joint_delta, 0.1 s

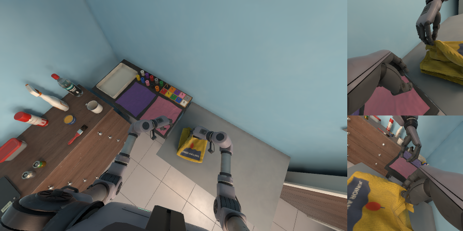R joints 1 5 78 -127 72 96, 408 -86 169, 1 17 -99, 33 93 17, 0, tips 16 47 121, 22 61 126, 5 59 126, -11 53 122, -29 53 110. L joints -6 8 88 -130 56 126, 422 112 185, 3 -21 -98, -76 63 -16, 28, tips 15 -26 124, 22 -68 125, 5 -69 126, -11 -40 66, -27 -38 59. Torso joints 683. Base. Camera 214 14 991, 35 9 -93, 25 -97 0

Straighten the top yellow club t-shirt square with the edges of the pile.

R519483491455515512500t504527484i498475489m500487494r500499500l500501500 L475523517529472490501t500500500i500500500m500500499r500500500l501500500 B500500500
